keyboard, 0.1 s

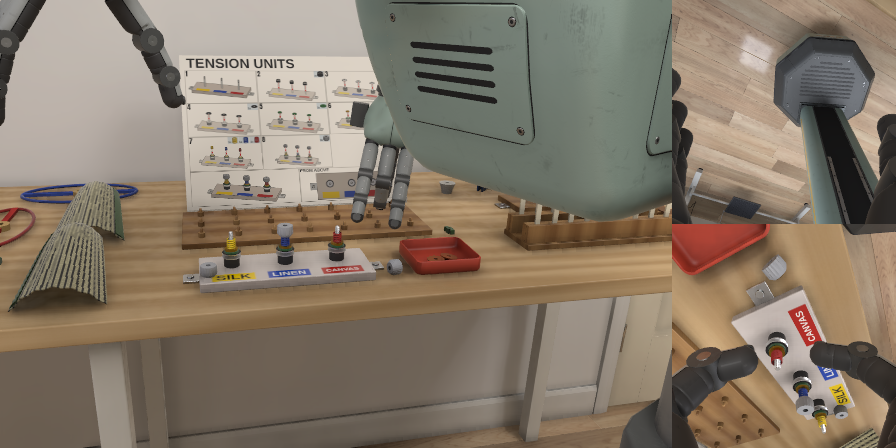R 68 251 787, -11 99 -1, -14 -3 -99, 32, tips 0 -26 129, 23 102 129, 0 24 131, -23 102 129. L -209 74 514, 0 100 0, 81 0 59, 126, tips 0 76 145, 23 -74 147, 0 -74 147, -23 -74 147. Base. Camera 356, 1 34 94, 100 -2 0

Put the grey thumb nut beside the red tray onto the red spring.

R> d6 f5 s1 k1 q8 j5
